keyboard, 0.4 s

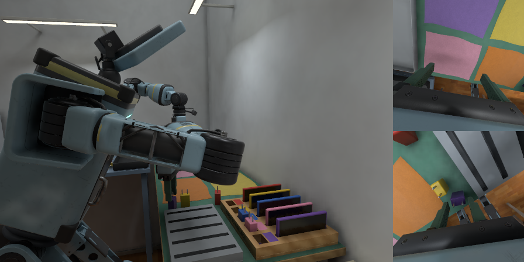R -99 317 722, 0 100 0, -20 0 -98, 44. L -91 193 1152, 0 100 0, 20 0 -98, 110. Base. Camera 1176, 0 13 99, 100 3 0

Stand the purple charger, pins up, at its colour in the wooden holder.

R> f13
